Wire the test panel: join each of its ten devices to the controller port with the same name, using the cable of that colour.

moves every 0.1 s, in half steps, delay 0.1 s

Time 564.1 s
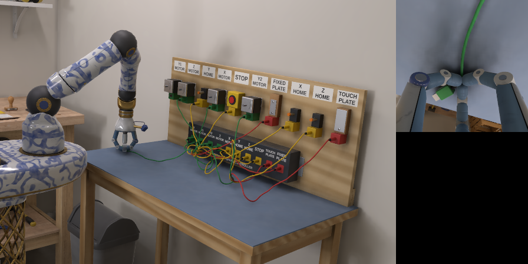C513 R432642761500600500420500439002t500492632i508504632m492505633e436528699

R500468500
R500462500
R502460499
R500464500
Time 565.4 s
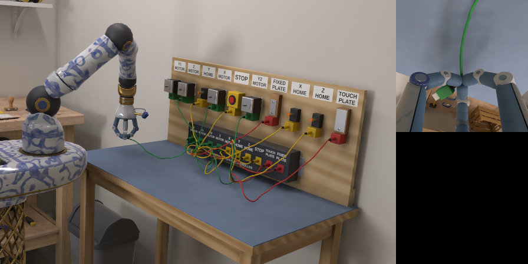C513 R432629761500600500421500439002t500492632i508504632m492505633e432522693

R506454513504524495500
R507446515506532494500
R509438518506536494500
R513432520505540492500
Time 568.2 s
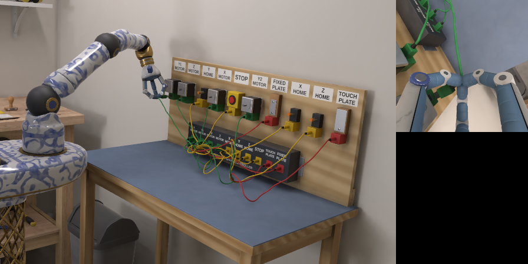C513 R461589791536590475416543534001t500492632i508504632m492505633e416534729

hold
hold
R507498503
R513498506
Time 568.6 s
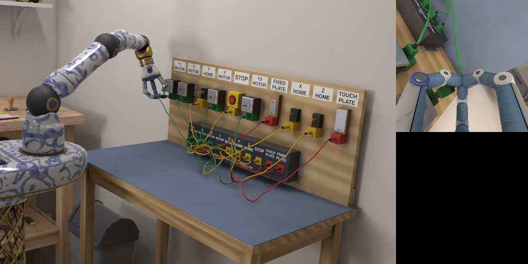C513 R461589791536590475417543534001t500492632i508504632m492505633e415534729

R512498509
R510498508
R506500506
R504502507
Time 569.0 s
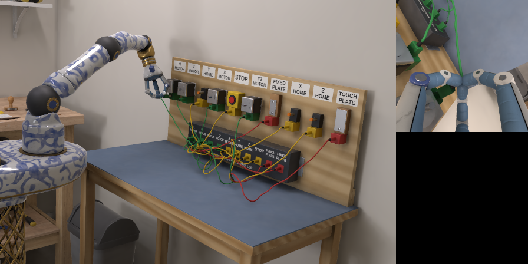C513 R464589792536590475417543534001t500492632i508504632m492505633e416537731

R503502505
R503502505
R505500504
R505500504
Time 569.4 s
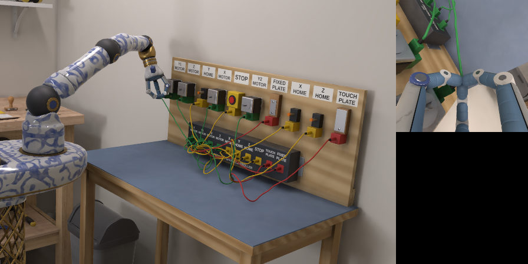C513 R465589793536590475417543534001t500492632i508504632m492505633e415539733

R505500504
R505500504
hold
R504500502
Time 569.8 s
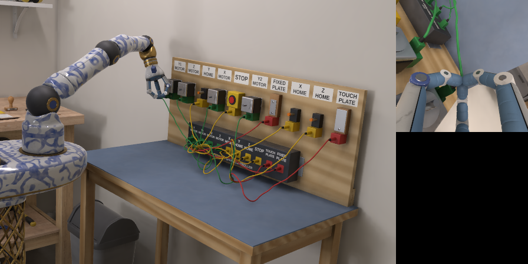C513 R466590794536590475416543534001t500492632i508504632m493505633e415541734

hold
hold
R503498501515498502500
R504496500531496504500
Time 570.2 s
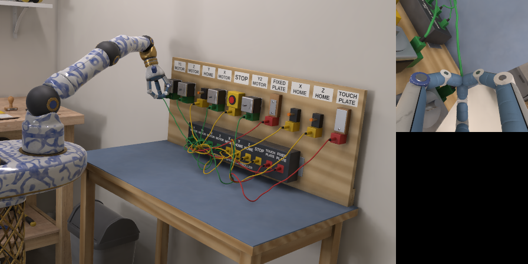C513 R466590794536590475417543534001t500492632i508504632m493505633e415541734

R505494497536496506500e532434419
R503496501537494507500
R503498501537492507500
R503498498535492504500
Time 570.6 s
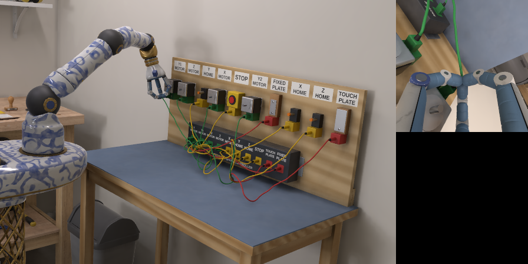C513 R466589795534594498414532540001t500492632i508504632m493505632e421528719

R503498501523496502500
R501498502
hold
hold
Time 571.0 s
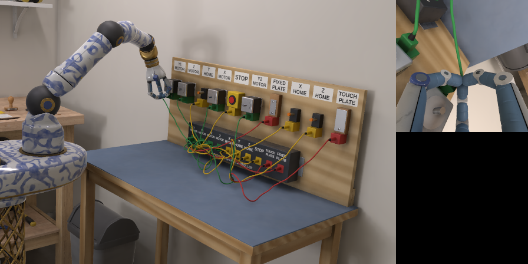C513 R466589795532594515412524542001t500492632i508504632m493505632e422522709

R506500506501492502500t500509493i488494490m512492490
R511500510501486502500t500516487i479489480m521487479
R514500510502488499500t500523478i472484466m528483465
R515500512
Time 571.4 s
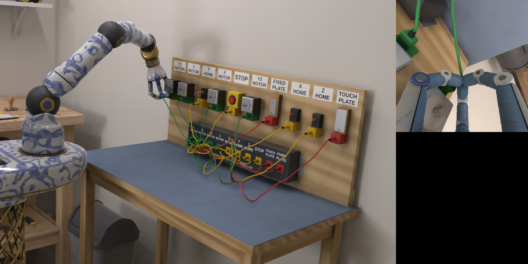C513 R467589796530594516410523537000t500493632i507504632m493505632e423522709

R517502516i472483466
R518502517t500522479
R520504518m528481465
R525508525
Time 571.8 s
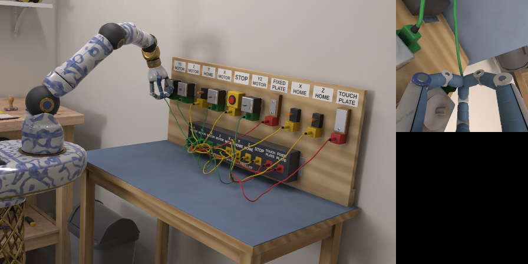C513 R468589796530594517409523535000t500494632i507505632m493506632e424524710

R525506529
R528504534
R531500535
R529498532t500520481i472484468m523480470
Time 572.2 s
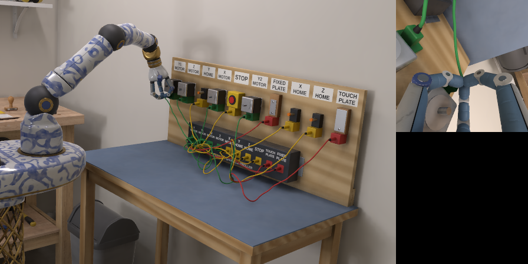C513 R469589797531594517409523535000t500495631i508505632m498508631e425525711

R506508510498500501500t500518483i473484472m521480474 B500500500
Rt500516486i475485476m519481478
Rt500514488i478487480m517483482
Rt500512490i480489483m514484485
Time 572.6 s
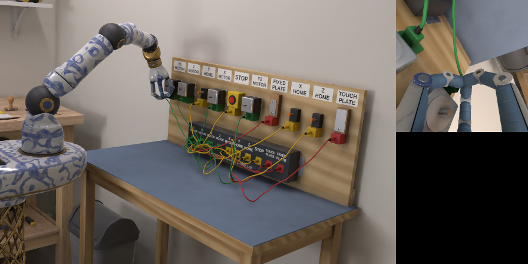C513 R469589797531593517410524536000t500495631i508504632m498508630e424524710

Rt500510492i483490486m511486488
R509506511t500509493i485492488m509487490
R508506509i484492488
R507506507t500510492i483491487m510487489
R506504506t500511491i483491486
R503504505i482491486m511486488
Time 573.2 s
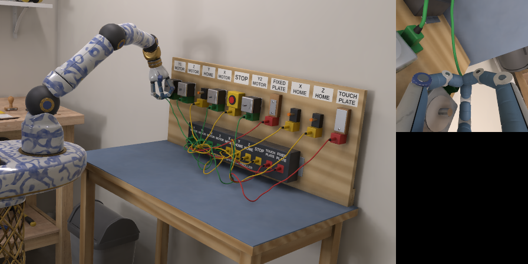C513 R469589797531594517409523535000t500494632i509504633m499508631e424524710

R502504503t500512491i481491485m512486487
R501502502t500513490i481490484m512486486
R500502500i480490483m513486485
Rt500514489m514485485
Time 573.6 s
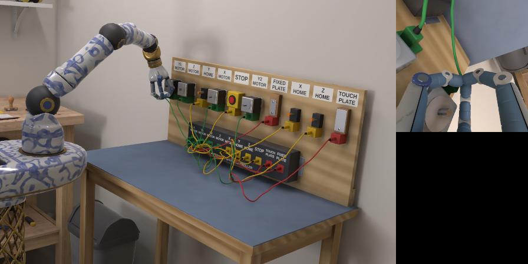C513 R469589796530594516409523535000t500494632i509503633m499508631e424524710

R494500494i479490482m514485484
R488500488t500515488i479489481m515485483
R491502489t500515487i478489480m516485482
R493502493t500516486i477489479m517485481
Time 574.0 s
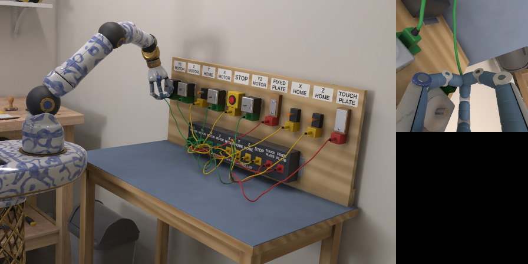C513 R467589796531594517409523535000t500494633i508503633m498506632e423522708

Rt500517486i477489478m517485480
Rt500517485i476488477m518485479
Rt500518484i476488476m518485478
Rm519485478
Rt500513488i481491482m514489484
R493500493t500501495i493498492m501496494
Rt500492499i504504498m490503500
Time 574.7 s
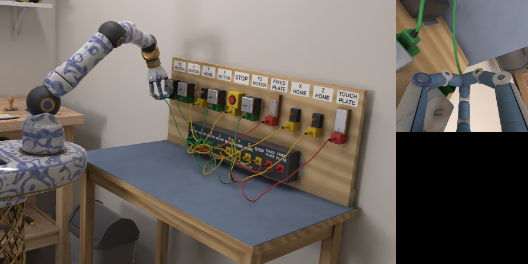C513 R467590795531594517409523535000t500493633i508503633m498506632e423522708

Rt500490500i506506500m488504501
Rt500491501i507507501m487504503
Rt500493501i504504502m493501502
Rt500499500i502501500m498500500
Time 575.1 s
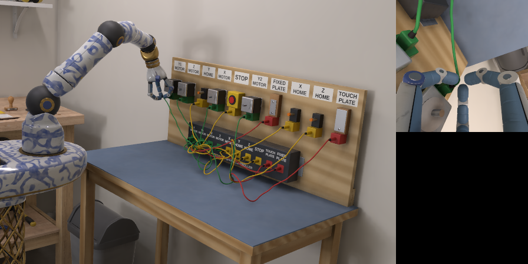C513 R466590794530594516409523535015t500484632i513507632m488509632e423521708

hold
Rt500502500m501500500
hold
Rt500501500
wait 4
R490492492
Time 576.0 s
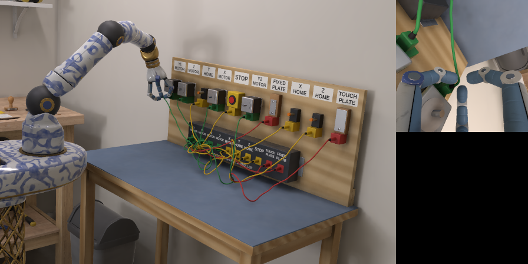C513 R466590794530594516409523535017t500483633i515508632m486508633e423521708

R478482480
R465476465
R451476455
R438478442
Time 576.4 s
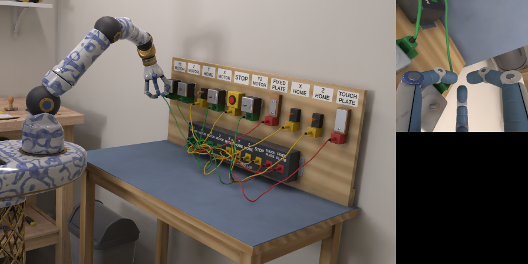C513 R462587791531594517409523535017t500483633i515508632m486508633e420516703

R430480435
R433486438
R441492447
R457496461
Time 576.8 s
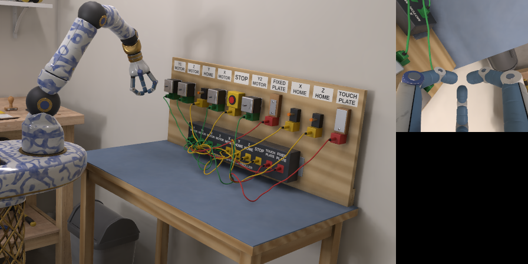C513 R448583778531593517410524535017t500483633i515508632m486508633e408505691

R472496473
R484498486
hold
hold
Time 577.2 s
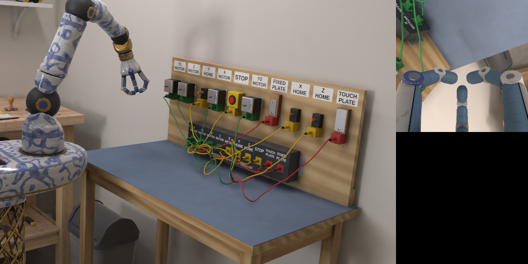C513 R441582771531594517410524536017t500483633i515508632m486508633e400501687

hold
R510498494501500502500
R521498485501502502500
R533498477500504504500
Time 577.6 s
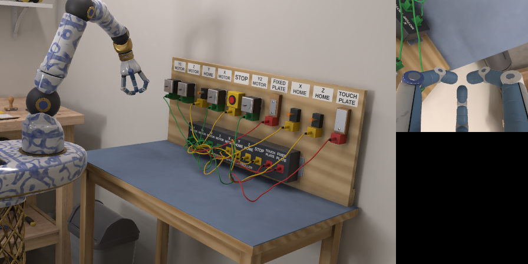C513 R442582771530594517409523535017t500483633i515508632m486508633e400501686

R541498475500504504500e518504487
R551496468500506504500
R560496460500506504500
R570496454499506506500
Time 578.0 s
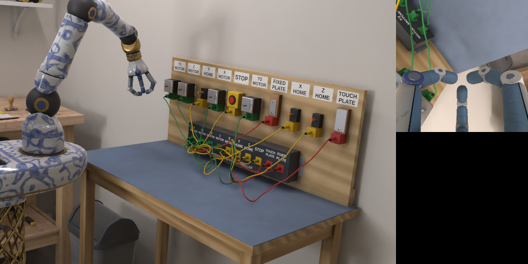C513 R451582765528595516410520539017t500483633i515508632m486508633e403501683

R579496449499506506500
R585494447500506504500
R586496449500504504500
R588500467500504504500
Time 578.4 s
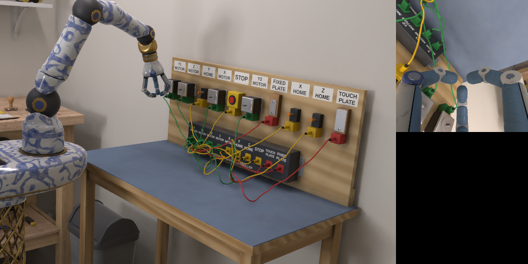C513 R467581755524596515411516542017t500483633i515508632m486508633e408503679

R589506488500504504500
R581512509501504502500
R563514527500504500500
R547514534
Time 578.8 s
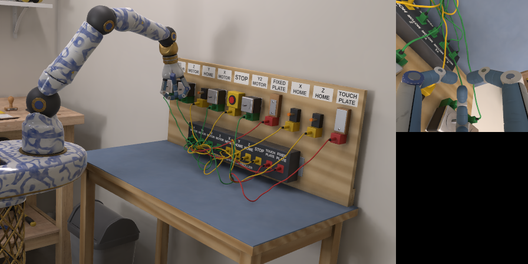C513 R485582751521597515411512545017t500483633i515508632m486508633e421510680

R538512535
R527508528
R519506519
R511502510
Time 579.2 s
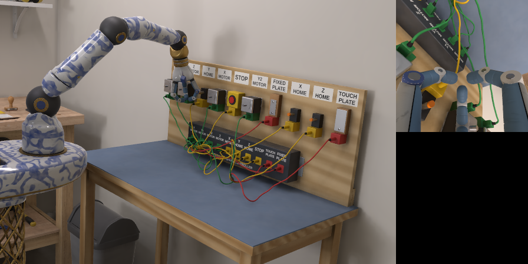C513 R494584758521597514412512546017t500483633i515508632m486508633e429518687

hold
hold
hold
hold
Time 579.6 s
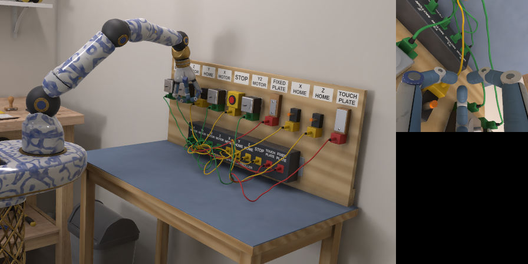C513 R496585759522597514412513546017t500483633i515508632m486508633e430519688

R506510506
R513520513
R514524515
R511518510
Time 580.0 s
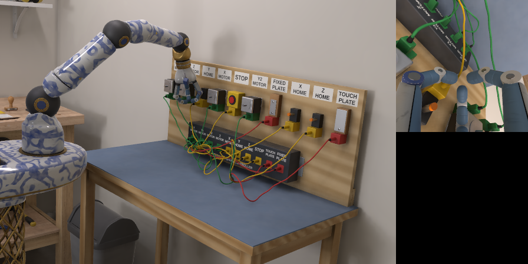C513 R497587760522597514412513546017t500483633i515508632m486508633e432521689

R506508506
hold
R500500500
hold
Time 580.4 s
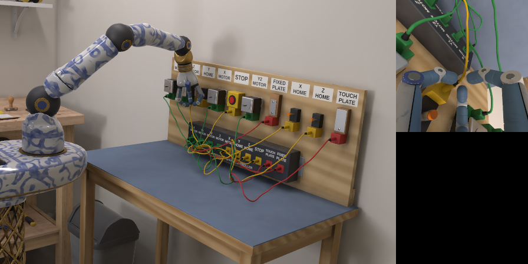C513 R498589762522597514412513546017t500483633i515508632m486508633e433523691

Rt500503500i498499500m502498500
R500500500t500505500i496498500m504497500
Rm504497500
Rt500504500i496498500m505498500
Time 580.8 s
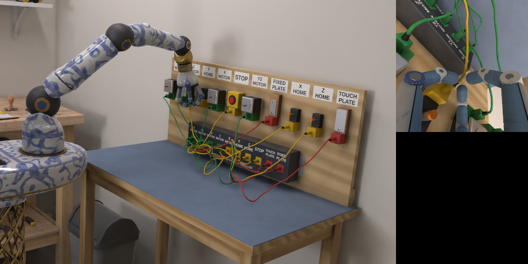C513 R498589762522597514412513546013t500486633i513507632m487507633e433523691

Rt500504500i496498500m505498500
Rt500499500i496498500m505498500
Ri496498501m505497500
Ri496498500m500500499
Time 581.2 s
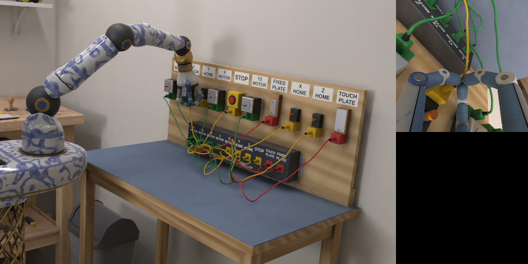C513 R498589762522597514412513546004t500489633i509505632m492505633e433523691

Ri496497500m499500499
Ri495497499
Ri495497499
Ri494497499
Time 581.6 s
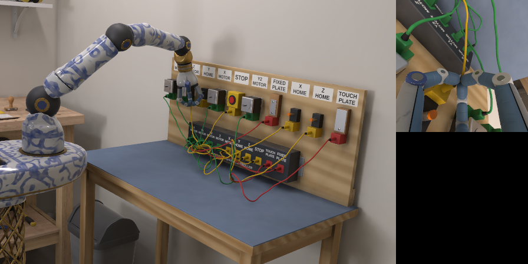C513 R498589762522597514412513546003t500487633i506503634m492505633e433523691

Rt500502499i497498497m503499498
Rt500505498i493497494m506497496
Rt500505500i498499498m505498500
Rt500499500m502499500
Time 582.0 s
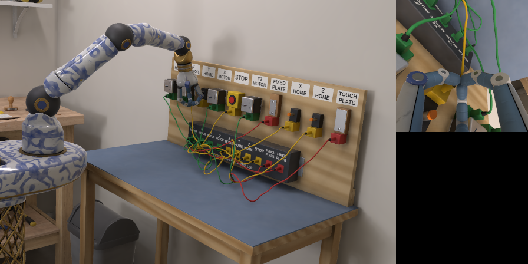C513 R498589762522597514412513546001t500489632i505502634m493504632e433523691

Rt500502498i494497496m503498498
Rt500504497i492496494m505497496
Rm505497496
hold
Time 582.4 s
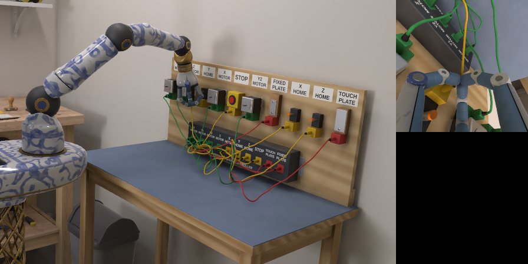C513 R498589762522597514412513546000t500489633i505502634m494504632e433523691

hold
R503498505
R507498507
R510498508
R512500512
R511502514t500504497i491496494m505496496
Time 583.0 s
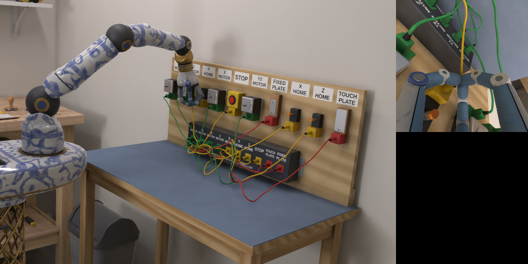C513 R499589762522597514412513546000t500490633i505502634m495505632e434523691

R514504515t500505497i490495493m505495496
R514504515i488495492m506494495
R512502516t500506496i487494491
R515500517t500504497i490496493m503494497
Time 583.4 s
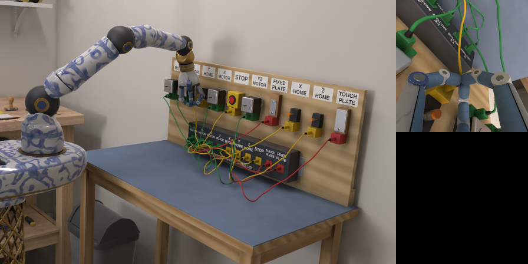C513 R500589763521597514412513546001t500490633i507502634m496506632e435525693

R517498516t500503498i490496495m502495498
hold
R516502514
R517504516t500505497i487495493m502493497
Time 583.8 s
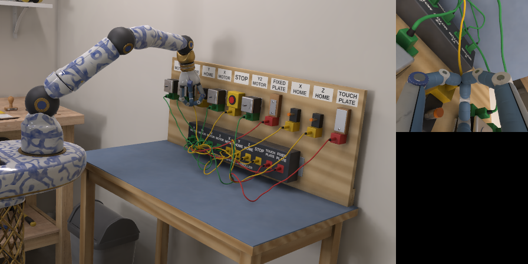C513 R500589763521597514412513546002t500490633i508503635m498507631e435526694

R515504517t500505496i487494492m502493496
R510504513t500506496i486494491m503492496
R505504509t500506495i485493490m504492495
R500502504
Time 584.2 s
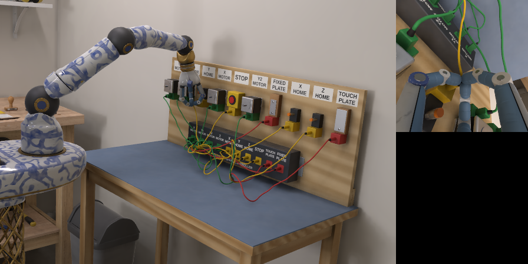C513 R500589763522597514412513546002t500490633i508503635m498507631e435526694

R498502501t500507494i484493489m505491494
R498502501
Rt500507495i486494491m505493495
Rt500504497i490497494m502495497
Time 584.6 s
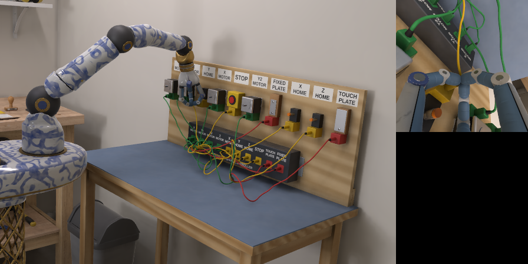C513 R500589763522597514412513546000t500489633i507502634m497506631e434524692

hold
Ri491497494m502496497
Rt500502498i495499496m499497499
Rt500498499i502503498m494500500
Rt500495499i507506498m491502500
Rt500495500i507506499m490503501
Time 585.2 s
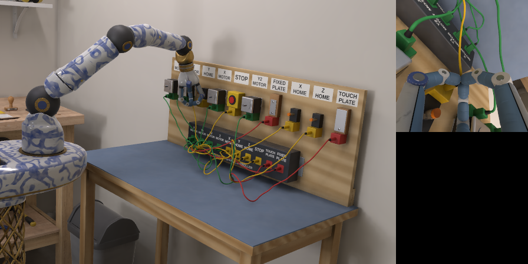C513 R500589763522597514412513546001t500489633i507502634m495506632e434524692

R501500502t500496500i506505499
Rm497502501
Ri501501500
Ri499499500
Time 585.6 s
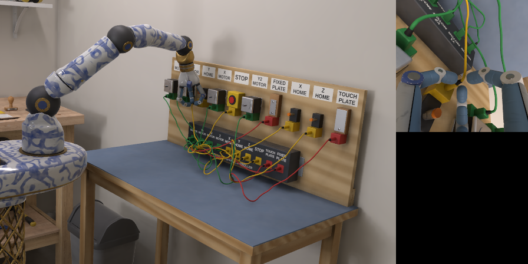C513 R500589763522597514412513546018t500483632i515509632m485508633e434524692

hold
hold
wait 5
R492492491
R482486483e490482476
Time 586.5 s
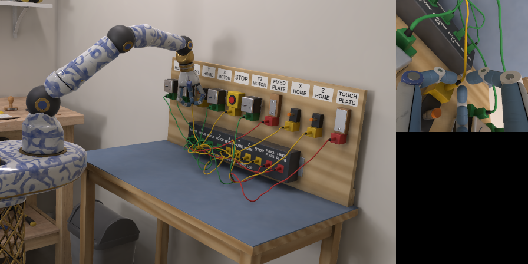C513 R500589763522597514412513546017t500483632i514508632m485509633e434524692

R469478472
R460478461
R448478450
R438480442
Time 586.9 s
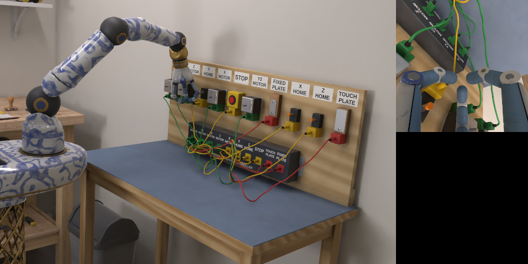C513 R492585756522596514412513546017t500483632i514508632m485509633e429518686

R434486439
R434490439
R441492447
R451494455
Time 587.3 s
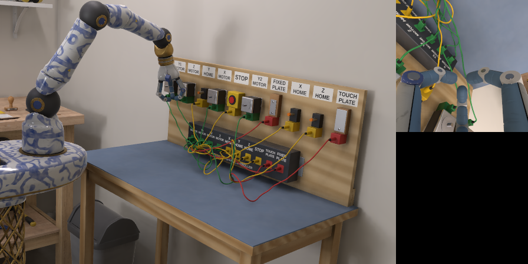C513 R478582744523596515412514546017t500483632i514508632m485509633e414506676

R466496467
R476496477
R486498490
hold
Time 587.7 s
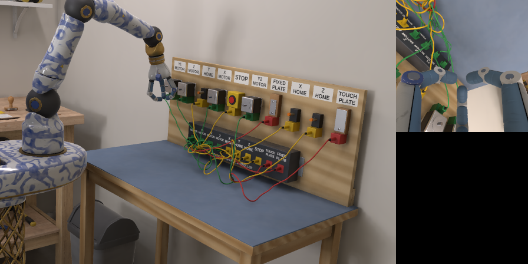C513 R471581737522596514412513546017t500483632i514508632m485509633e403501672

hold
hold
B500498500
B500493500
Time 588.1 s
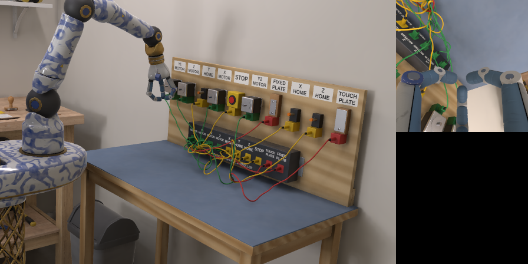C513 R471582737522597514412513546017t500483632i514508632m485509633e403500672

B500486500
B500478500
B499471500
B499464500
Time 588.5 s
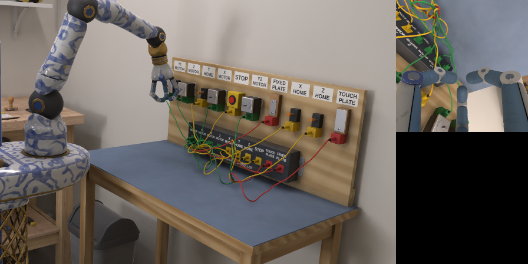C513 R476582732522597514412513546017t500483632i514508632m485509633e406500668

B499459500
B500454500
B500450499
B499446499
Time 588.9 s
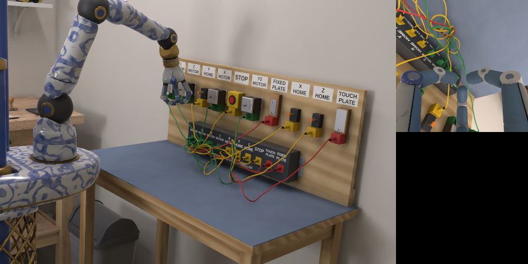C513 R488582718522597514412513546017t500483632i514508632m485509633e418500655

B499445500
B499444500
B499444500
B499445499
